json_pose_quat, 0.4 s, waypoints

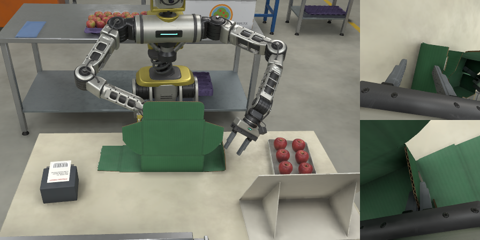R 499 -132 18, 38 -10 -92, -26 -97 0, 3. L 527 225 69, 27 -53 -81, -7 -85 53, 56. Base. Camera 1730 -169 1062, -81 12 -57, 12 99 3
{"right": {"position": [0.499, -0.132, 0.018], "rotation": [0.028, 0.971, -0.127, 0.198], "gripper": 0.003}, "left": {"position": [0.527, 0.225, 0.069], "rotation": [0.277, 0.951, 0.006, 0.139], "gripper": 0.056}, "base": [0.000, 0.000, 0.000]}

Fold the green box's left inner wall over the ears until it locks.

{"right": {"position": [0.497, -0.131, 0.004], "rotation": [0.027, 0.972, -0.121, 0.201], "gripper": 0.000}, "left": {"position": [0.527, 0.210, 0.075], "rotation": [0.286, 0.948, 0.008, 0.139], "gripper": 0.059}}
